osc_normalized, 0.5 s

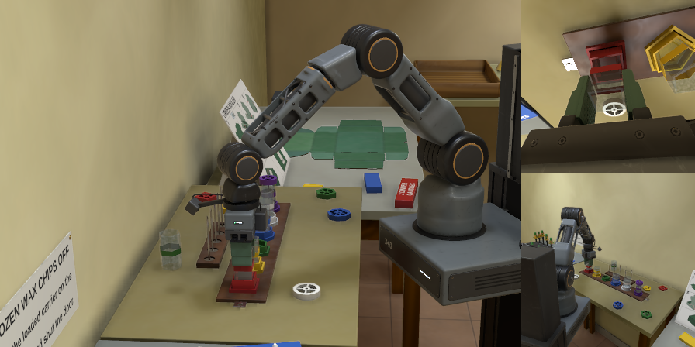R 543 58 78, 0 0 -100, -40 -91 0, 34. Base. Camera 955 1569 758, -27 -91 -31, -95 30 -3

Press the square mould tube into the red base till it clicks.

[0.001, 0.001, -0.028, -0.001, 0.001, 0.007, 1.00, 0.000, 0.000, 0.000]
